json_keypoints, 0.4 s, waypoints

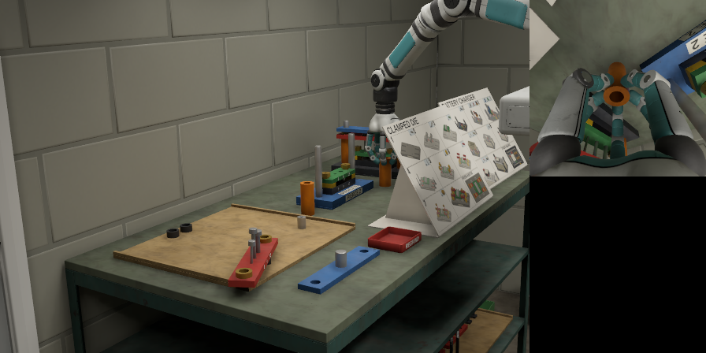R 668 -299 85, 0 0 -100, 100 0 0, 31, tips 0 -23 147, 20 -7 146, 13 18 147, -14 20 146, -23 -8 146. Base. Camera -250 1588 544, 58 -78 -23, -81 -59 -4
{"arm": {"points": [667.6, -298.6, 204.9, 642.6, -298.5, 84.8, 693.3, -298.8, 85.0], "thumb": [0.0, -23.1, 146.8], "index": [20.0, -6.7, 145.9], "middle": [12.7, 18.5, 146.6], "ring": [-14.4, 19.9, 146.5], "little": [-23.3, -7.7, 146.2]}, "base": [0.0, 0.0, 0.000]}

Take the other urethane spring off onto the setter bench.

{"arm": {"points": [667.6, -298.6, 204.5, 640.9, -298.5, 84.5, 694.7, -298.8, 84.6], "thumb": [0.0, -25.3, 147.0], "index": [21.0, -6.7, 146.0], "middle": [13.3, 20.3, 146.9], "ring": [-15.9, 20.9, 146.8], "little": [-24.5, -7.7, 146.2]}, "base": [-0.1, 0.0, 0.000]}
